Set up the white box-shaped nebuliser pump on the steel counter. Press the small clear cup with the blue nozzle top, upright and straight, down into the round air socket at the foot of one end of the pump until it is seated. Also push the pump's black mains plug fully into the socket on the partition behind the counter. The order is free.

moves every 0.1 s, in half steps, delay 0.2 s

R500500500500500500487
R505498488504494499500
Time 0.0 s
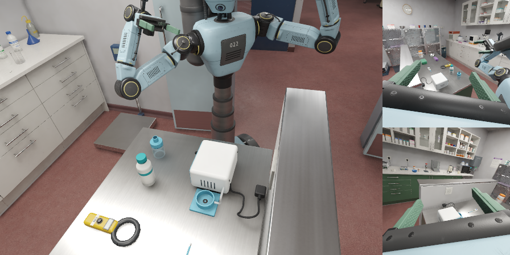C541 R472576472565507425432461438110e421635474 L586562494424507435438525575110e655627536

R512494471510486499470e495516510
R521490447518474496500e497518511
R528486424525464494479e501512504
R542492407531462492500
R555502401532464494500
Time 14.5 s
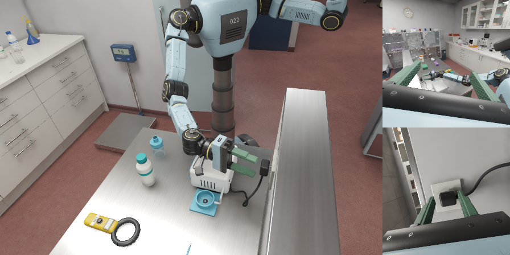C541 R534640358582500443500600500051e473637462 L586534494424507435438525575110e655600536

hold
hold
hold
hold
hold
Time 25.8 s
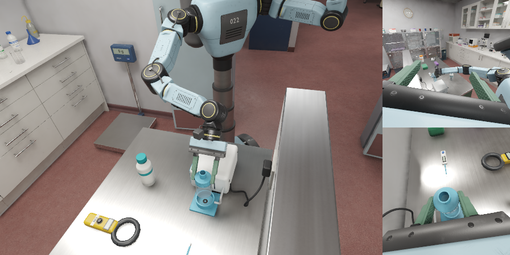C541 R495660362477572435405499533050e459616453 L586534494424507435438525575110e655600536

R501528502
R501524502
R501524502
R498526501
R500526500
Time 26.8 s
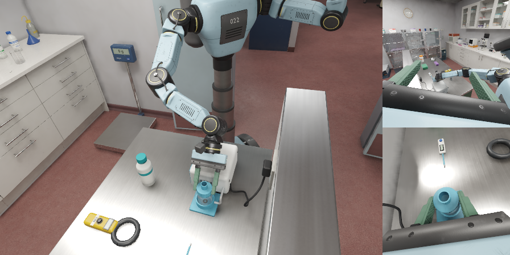C541 R495672362477572434405499533050e462620455 L586534494424507435438525575110e655600536

R501522502
R501524502
hold
R500526500
hold
R501524502
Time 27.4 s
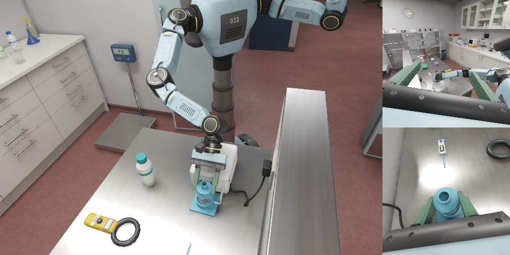C541 R495672362477571434406499533050e462621455 L586534495424507435438525575110e655600536

R501516502
R500508500504500501516
hold
R501506502
hold
R498494501499500498504
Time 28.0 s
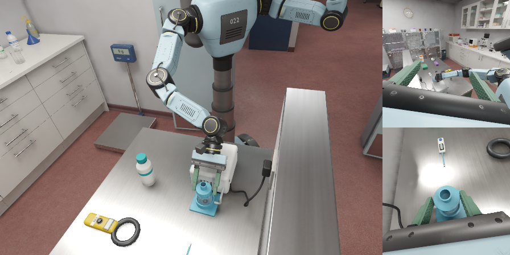C541 R495673362476572435405498533066e462621455 L586534494424507435438525575110e655600536

R499480503
R501464504500500500508
R503440510
R505424515500500500506
R508418527e474466496
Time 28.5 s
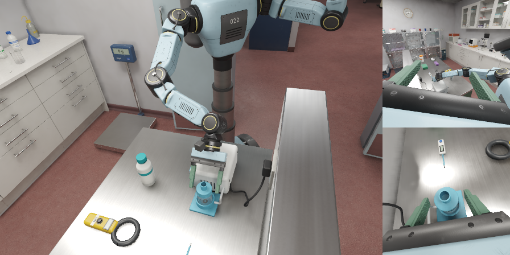C541 R495667363477572435405499533078e459618454 L586534494424507435438525575110e655600536

R513420536500500500504e475466495
R513426542
R514436544
R511452534
R507470523
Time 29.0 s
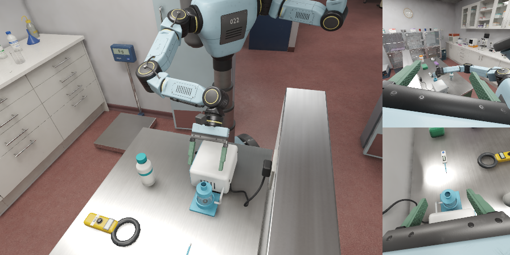C541 R498646372477572435405499532088e453610454 L586534494424507435438525575110e655600536

R506484511
R503494503500500500503
hold
hold
hold
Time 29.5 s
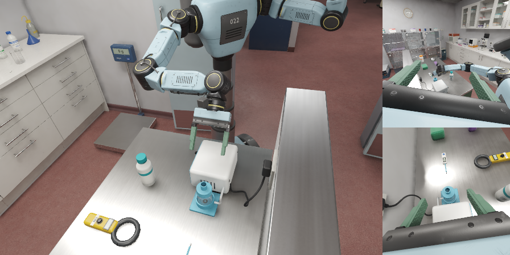C541 R500640377477572435405499532091e452609453 L586534494424507435438525575110e655600536

hold
hold
hold
R502500499
hold
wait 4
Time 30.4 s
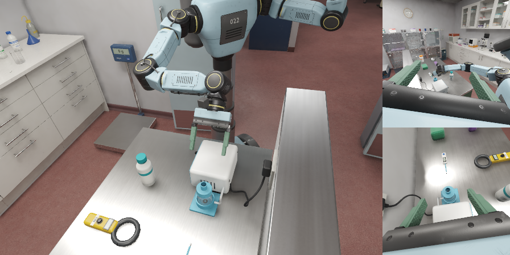C541 R500640376477572435405499532091e452609453 L586534494424507435438525575110e655600536

hold
hold
hold
hold
hold
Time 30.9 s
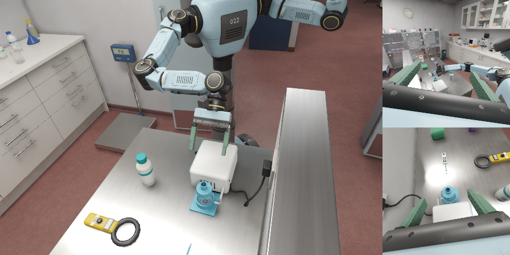C541 R500640376477572435405499532091e452609453 L586534494424507435438525575110e655600536

done
